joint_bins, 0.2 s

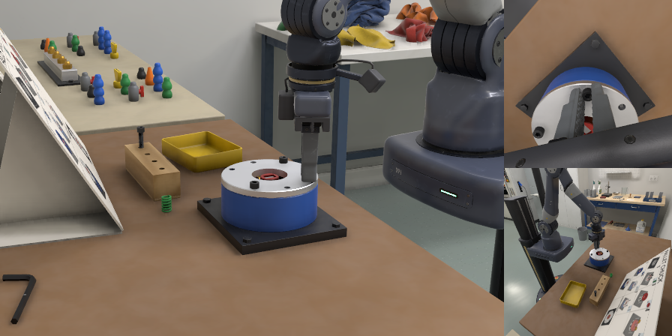R joints -8 27 108 0 45 -140, 413 49 949, 1 0 -100, 53 85 0, 12. Torso joints 538. Base. Camera 1043 947 1329, -48 -81 -33, -86 51 0

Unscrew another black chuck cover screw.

129 128 127 130 129 56 50 128 128 128 128
